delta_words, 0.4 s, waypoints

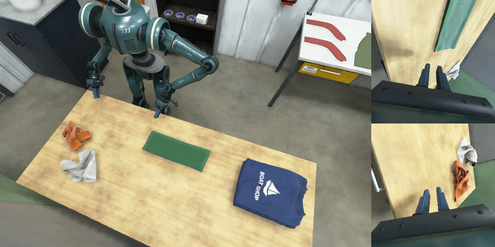R -662 1050 782, -1 66 -75, -23 -73 -64, 18. L -223 1052 615, -47 67 -57, -23 -72 -65, 17. Base. Camera 1936, -2 88 47, 100 3 0

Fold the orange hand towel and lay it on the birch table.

R left 37 up 24 near 35 tipaway 8 cw 6 tipright 5 open 12 B500500500
